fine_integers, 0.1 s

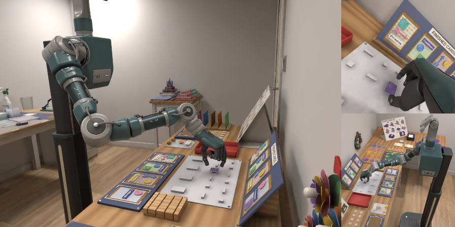R 617 -55 35, 3 0 -100, 100 -4 3, 26, tips 15 18 124, 15 75 125, 7 43 74, -10 40 65, -22 39 59. Base. Camera 740 -919 420, -31 93 -21, 95 31 -4
61694,-5491,3457,22555,21593,282,2576,1523,1840,12447,1496,7512,12518,669,4320,7387,-992,4029,6548,-2172,3937,5927,0,0,0

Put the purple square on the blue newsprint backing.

61748,-5490,2902,22558,21586,296,2605,1531,1853,12447,1494,7583,12576,667,4315,7390,-993,4032,6562,-2156,3936,5930,-1,-5,1
